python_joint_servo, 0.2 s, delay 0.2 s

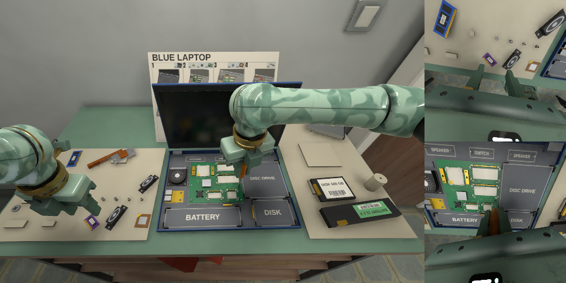R joints 93 28 -94 109 118 -104 98, 425 -83 96, -1 -1 -100, 29 -96 0, 16. L joints 105 74 -112 136 108 -93 88, 333 296 82, 0 0 -100, -5 -100 0, 47. Torso joints 323. Base. Head -1 47. Camera 151 -1 508, 68 -1 -74, -1 -100 0
right.servo_j([1.627, 0.485, -1.636, 1.907, 2.051, -1.821, 1.703])
right.gripper.move(0.016)
left.servo_j([1.830, 1.292, -1.962, 2.382, 1.884, -1.622, 1.536])
left.gripper.move(0.047)
torso.move(0.323)
base.move(0.000, 0.000, 0.000)
head.move(-0.014, 0.825)

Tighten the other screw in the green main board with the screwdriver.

right.servo_j([1.626, 0.487, -1.624, 1.905, 2.066, -1.838, 1.617])
right.gripper.move(0.013)
head.move(-0.016, 0.826)
